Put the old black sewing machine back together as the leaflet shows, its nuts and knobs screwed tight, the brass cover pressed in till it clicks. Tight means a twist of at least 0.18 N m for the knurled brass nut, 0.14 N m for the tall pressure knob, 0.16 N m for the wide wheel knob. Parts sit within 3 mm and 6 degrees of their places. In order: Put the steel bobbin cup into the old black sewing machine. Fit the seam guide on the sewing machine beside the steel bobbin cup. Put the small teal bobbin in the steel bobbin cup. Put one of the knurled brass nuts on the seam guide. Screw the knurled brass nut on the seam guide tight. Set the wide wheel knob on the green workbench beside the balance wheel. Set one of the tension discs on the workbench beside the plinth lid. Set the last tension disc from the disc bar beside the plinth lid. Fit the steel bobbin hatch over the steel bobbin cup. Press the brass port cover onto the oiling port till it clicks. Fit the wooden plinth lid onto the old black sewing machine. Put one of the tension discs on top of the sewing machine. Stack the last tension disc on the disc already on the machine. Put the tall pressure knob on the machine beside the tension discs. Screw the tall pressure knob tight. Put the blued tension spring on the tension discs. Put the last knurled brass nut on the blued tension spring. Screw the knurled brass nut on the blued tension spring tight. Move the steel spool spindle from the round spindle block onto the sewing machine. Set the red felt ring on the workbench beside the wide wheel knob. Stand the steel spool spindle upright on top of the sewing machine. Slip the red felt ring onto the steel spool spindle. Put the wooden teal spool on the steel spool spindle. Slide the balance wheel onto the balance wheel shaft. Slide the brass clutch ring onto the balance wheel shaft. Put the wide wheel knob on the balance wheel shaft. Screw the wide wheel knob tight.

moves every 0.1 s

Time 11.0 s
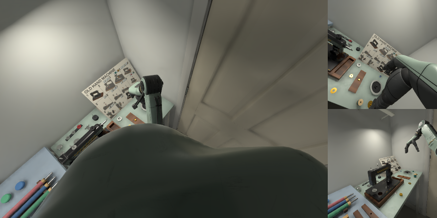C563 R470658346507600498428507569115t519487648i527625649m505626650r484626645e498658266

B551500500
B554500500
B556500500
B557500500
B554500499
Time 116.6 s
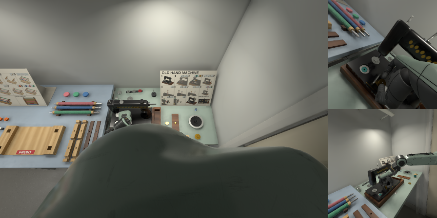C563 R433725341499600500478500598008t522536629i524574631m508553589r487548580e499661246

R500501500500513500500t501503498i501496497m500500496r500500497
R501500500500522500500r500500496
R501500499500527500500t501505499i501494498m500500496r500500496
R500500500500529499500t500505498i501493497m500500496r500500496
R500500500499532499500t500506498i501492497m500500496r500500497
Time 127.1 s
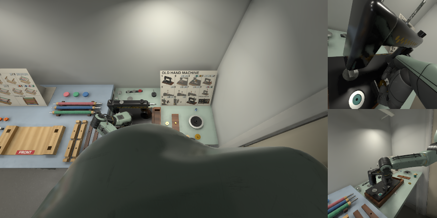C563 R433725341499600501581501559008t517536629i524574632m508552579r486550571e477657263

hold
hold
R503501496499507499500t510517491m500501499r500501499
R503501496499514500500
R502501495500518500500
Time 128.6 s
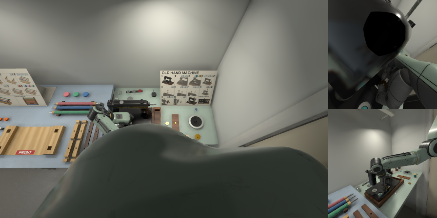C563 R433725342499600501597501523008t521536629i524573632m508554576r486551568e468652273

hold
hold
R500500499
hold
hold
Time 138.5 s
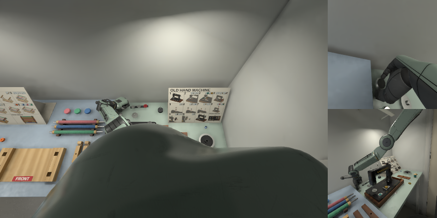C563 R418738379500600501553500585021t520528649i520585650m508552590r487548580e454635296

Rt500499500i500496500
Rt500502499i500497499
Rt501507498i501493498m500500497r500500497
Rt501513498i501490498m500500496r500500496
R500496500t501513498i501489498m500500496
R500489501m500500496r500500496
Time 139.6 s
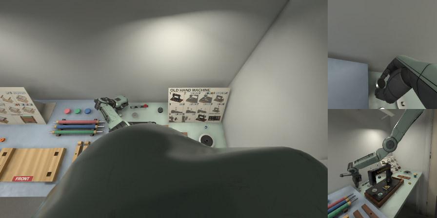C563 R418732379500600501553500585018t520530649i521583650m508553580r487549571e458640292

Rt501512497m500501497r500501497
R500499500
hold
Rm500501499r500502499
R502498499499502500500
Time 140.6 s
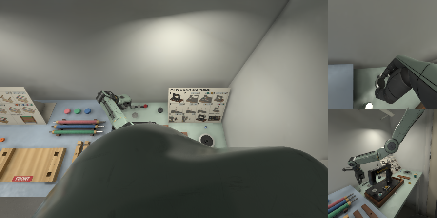C563 R428725374494599484569516571019t520530648i521583650m508555576r486552568e464643291

R536479486491515505500
R536482486495512505500
R536485486500510505500
R536487485503509504500
R539487485506509504500
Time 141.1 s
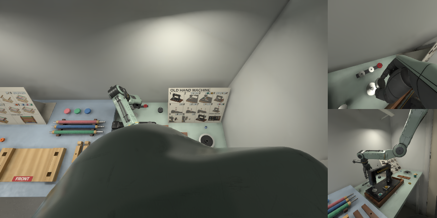C563 R447715366479596482580527553019t520530648i521583650m508555576r486552568e479652281

R544488484509509504500
R548489482510510504500
R551488482512512503500
R554488482512514502500
R555490481511516501500
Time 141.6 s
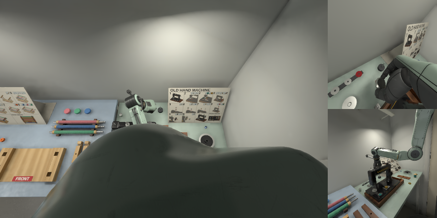C563 R470709359471596505587524542019t520530648i521583650m508555576r486552568e494660258

R554492482510517500500
R554494483508518499500
R555497485507519496500
R555501487507518493500
R554505489507516490500
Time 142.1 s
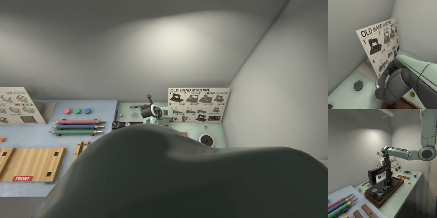C563 R505705350481593531598516512019t520530648i521583650m508555576r486552568e500661240

R553508489505513488500
R553511488502509488500
R552514488499505488500
R552516487496501489500
R552518486492496491500
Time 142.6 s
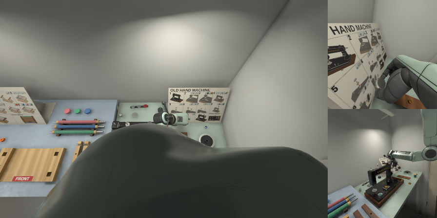C563 R535712344504594535600496499019t520530648i521583650m508555576r486552568e499660234

R550520485488491493500
R545521485485487496500
R542523485484485499500
R538528487485484501500
R533533489486483502500
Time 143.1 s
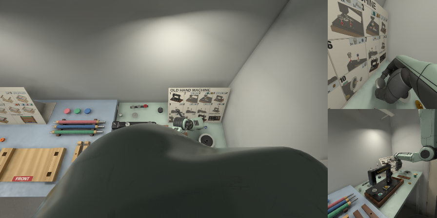C563 R557723335503599513597494522019t520530648i521583650m508555576r486552568e496661238

R522531492490488501500
R511527496495494500500
R504518499498497500500
R500510500
R500504500
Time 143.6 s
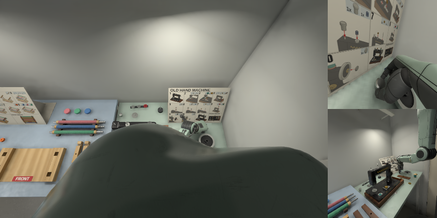C563 R566737332500600500593500537019t520530648i521583650m508555576r486552568e498661243

R500501500
hold
Rt502511498i501488497
Rt502509498i501491498
Rt500503500i500497500
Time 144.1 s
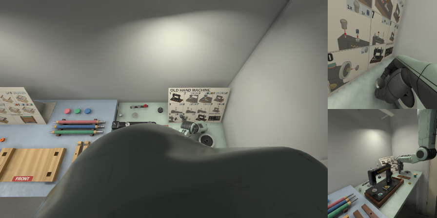C563 R566737332500600500593500537020t520530648i520583650m508555576r486552568e498661243

R500500500500501500500t499500500i500501500
R500499500500502500500t499500500
Rt500500499i500501500
R500499500500499500500t500499500
R500497500t500497500i500503500
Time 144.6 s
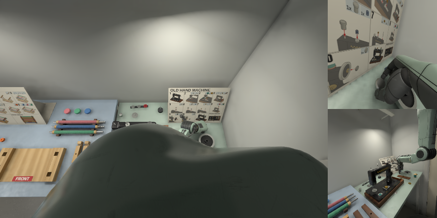C563 R566737332500600500593500536023t520528648i520585650m508555576r486552568e498661243

R500491500500499500500t500493500i500507499m500499504r500498503
R499484500i500506500m500498508r500497507
R496474500499498500500t500496500i500503500m500498509r500497508
R490466501498494500500m500500507r500499507
R477462504496488501500m500500505r500500505
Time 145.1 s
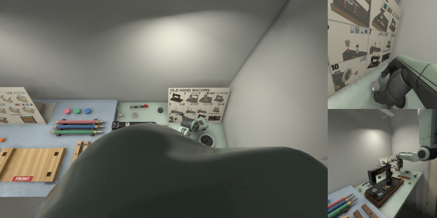C563 R562724332500600498590501543031t519521648i520591650m508553586r487549577e497661240

R465462507495482502500i499500500r500500503
R458465509494477502500m500500502
R454469509493474502500
R452471511493473502500m500500501
R451472512494473503500
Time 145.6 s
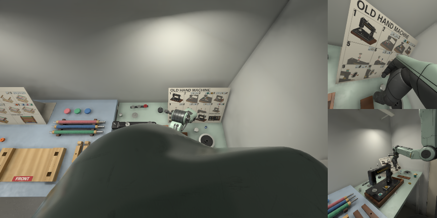C563 R541707336502599488566508575032t519521648i519592650m508552589r487549579e496660237

R451473512495472504500
R451474513495471503500r500500501
R451474515495472503500
R450475515496472504500
R452476515496472504500
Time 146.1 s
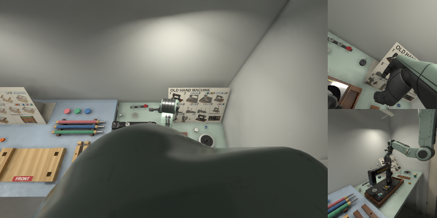C563 R511691343507598481514518597031t519521648i519592650m508552589r487549580e499661244

R456478515496474504500
R465482512497480503500
R474487509498486503500
R484492506499491502500
R492496503500495502500
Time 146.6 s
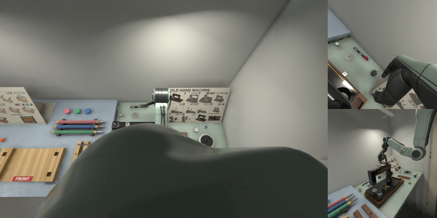C563 R496683348510597479484522596031t519521648i519592650m508552589r487549580e499660255

R497499501500498501500
hold
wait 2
Rt500496501i500504501
Rt500486502i500515502
Rt500475501i500525500
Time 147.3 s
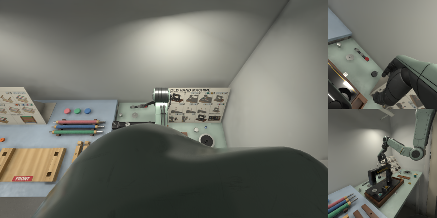C563 R496683348509597479483522596041t519515650i519598651m508552589r487549580e499660256

Rt500473498i500526497
Rt501481497i501517497
hold
Rt500496499
hold
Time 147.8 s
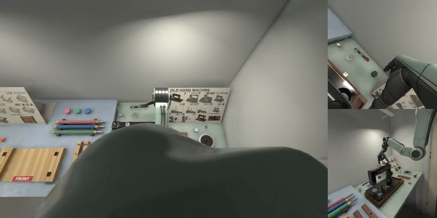C563 R496683348509597479483522596082t520487647i520623649m508552589r487549580e499660256

R499501500500499500500t500502501i500498501
R495504503500495500500t500505501i500495501
R489508506501490500500t500508501i500492501
R482513511502484500500t499509500i499491500
R476518514503479500500t499510500i499490500
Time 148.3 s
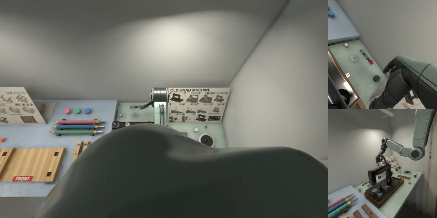C563 R490688352513598483465521591066t520497649i519612650m508552589r487549580e499660257

R472521516503477500500t500510500i500490500
R471522517503476500500t500510500i500490498
R470522517504476500500t500510499i500490492
R468522518504476500500t500510493i501490487
R467523518504476500500t501511485i502491484
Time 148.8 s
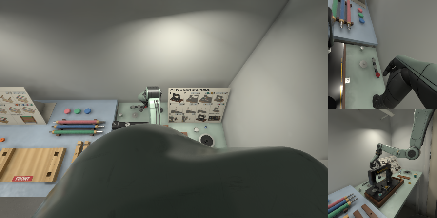C563 R475699361519598495431517570042t520513647i520595642m508552589r487549580e497659264

R466523518504476501500t502510482i502492488
R466523517504477501500t502508487i502492494
R466523517505478500500t501506495i500497499
R466523517505479500500i500496500
R466524517505480501500i500497500
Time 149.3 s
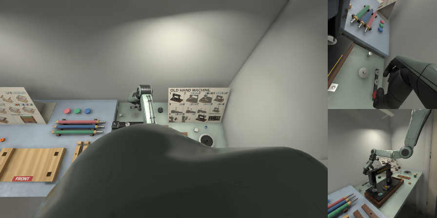C563 R454713372518598511406514532023t522526629i522584630m508552589r487549580e493656275

R467525517504482502500
R468526517504484503500t500503499
R473528516504490505500t500501499i500499500
R478530515503495507500
R485530511502498508500t500503500
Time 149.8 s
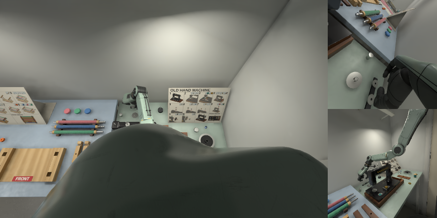C563 R439729381508598520401505513020t522528628i523582630m508552589r487549580e487650289

R492528507501501507500t500502500i500498499r500500499
R498521504501502504500t500500501i500500501
R500512502501501502500t500501500i500501500
R500505500i500501500
Rr500500501
